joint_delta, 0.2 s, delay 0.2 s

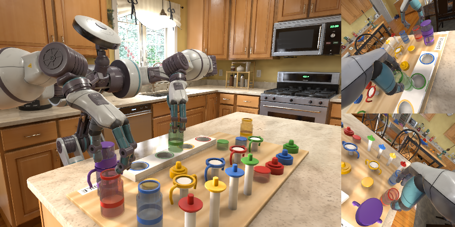R joints 112 68 -70 104 73 -71 28, 771 -385 154, -1 0 -100, 99 14 -1, 66, tips 21 14 153, 34 101 155, 9 101 154. L joints -50 143 88 114 74 -63 46, 684 -42 152, 0 1 -100, -79 62 0, 40, tips 22 -27 153, 33 -86 155, 8 -88 155. Torso joints 407. Base. Camera 1218 -667 373, -65 73 -21, 74 67 0

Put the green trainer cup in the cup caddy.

R499499505500500496499501t500500500i500500500m500500500 L517507479485608582314485t502477495i499512497m500514494 T498 B500500500
